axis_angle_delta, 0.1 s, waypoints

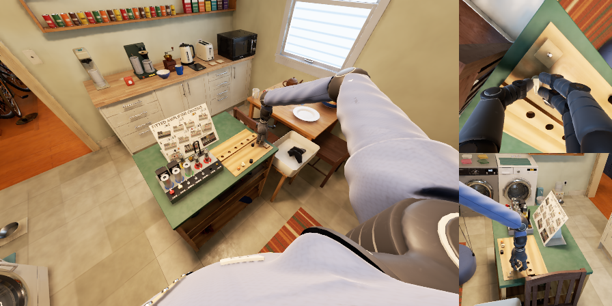R 893 -493 885, 0 1 -100, -88 48 0, 7, tips 0 -15 177, 15 15 178, -15 15 178. Base. Head -17 49. Camera 149 -16 1718, 62 -20 -76, -29 -96 1

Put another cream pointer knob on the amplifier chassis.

position: -0.6 1.4 4.4; gripper: 0.0; thumb: 0.0 0.9 -0.3; index: 0.0 -0.7 -0.2; middle: 0.0 -0.6 -0.2
base: 0.0 0.0 0.0
head: 0.3 -0.1
